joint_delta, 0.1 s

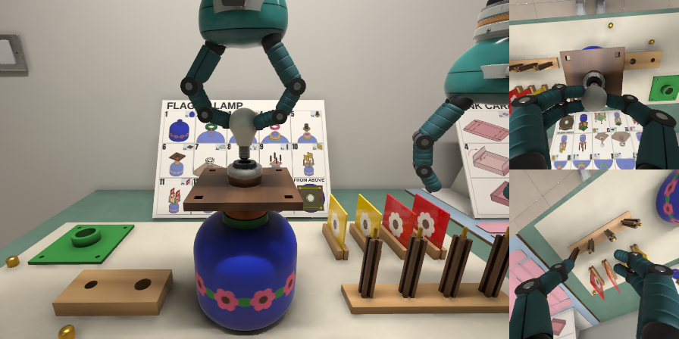R joints 92 75 -70 109 95 -86 -7, 463 -249 185, 0 1 -100, 46 89 1, 58, tips 0 -38 146, 12 36 147, -12 37 146. L joints 109 38 -72 88 -82 94 157, 482 12 243, -1 0 -100, 11 99 0, 25, tips 0 23 129, 12 -19 130, -12 -19 131. Torso joints 452. Base. Head 0 17. Camera 199 0 281, 96 0 -30, 0 -100 0

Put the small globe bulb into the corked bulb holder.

R500500500500500500500501t500500500i500500500m500500500 L493499496503494494502485t500494498i500504498m500506498 B500500500
